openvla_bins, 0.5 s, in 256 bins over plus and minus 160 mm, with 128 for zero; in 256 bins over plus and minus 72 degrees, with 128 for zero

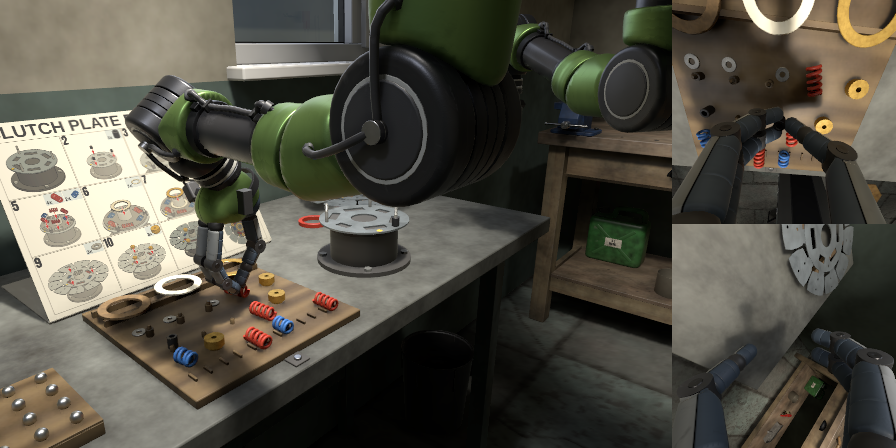R 286 -148 1047, -15 56 82, -21 -82 53, 60, tips 0 -39 145, 12 38 146, -12 38 146. L -140 76 705, 1 95 32, 67 -24 70, 1, tips 0 9 145, 12 -9 147, -12 -9 147. Base. Camera 347, -1 -95 -32

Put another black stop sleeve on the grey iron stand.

128 128 128 128 128 128 122 128 128 128 128 128 128 128 128 128 171 72 183 126 129 130 0 128 128 128 128 128 128 128 128 128 128 128 128
